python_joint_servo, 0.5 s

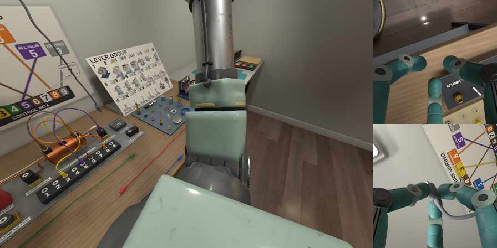R joints -16 146 72 87 -139 119 77, 471 -300 700, 83 -42 -36, 18 82 -54, 10, tips 0 -14 144, 10 6 145, -11 7 145. L joints 103 57 -95 139 -133 133 122, 330 309 149, 0 29 -96, 0 96 29, 25, tips 0 20 147, 17 -10 147, -18 -10 147. Torso joints 307. Base. Head -70 42. Camera 54 -77 548, 25 -69 -68, -94 -35 0
right.servo_j([-0.281, 2.553, 1.259, 1.521, -2.422, 2.079, 1.345])
right.gripper.move(0.010)
right.move_thumb(0.000, -0.014, 0.144)
right.move_index(0.010, 0.006, 0.145)
right.move_middle(-0.011, 0.007, 0.145)
left.servo_j([1.806, 1.003, -1.666, 2.434, -2.315, 2.327, 2.130])
left.gripper.move(0.025)
left.move_thumb(0.000, 0.020, 0.147)
left.move_index(0.017, -0.010, 0.147)
left.move_middle(-0.018, -0.010, 0.147)
torso.move(0.307)
base.move(0.000, 0.000, 0.000)
head.move(-1.216, 0.741)

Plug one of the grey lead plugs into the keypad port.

right.servo_j([-0.279, 2.554, 1.258, 1.522, -2.422, 2.081, 1.344])
right.gripper.move(0.000)
right.move_thumb(0.001, -0.013, 0.144)
right.move_index(-0.002, 0.003, 0.139)
right.move_middle(-0.001, 0.005, 0.141)
left.servo_j([1.806, 1.005, -1.665, 2.437, -2.315, 2.327, 2.131])
left.gripper.move(0.024)
left.move_index(0.018, -0.011, 0.147)
left.move_middle(-0.018, -0.011, 0.147)
base.move(0.018, 0.013, -0.204)
head.move(-1.214, 0.741)
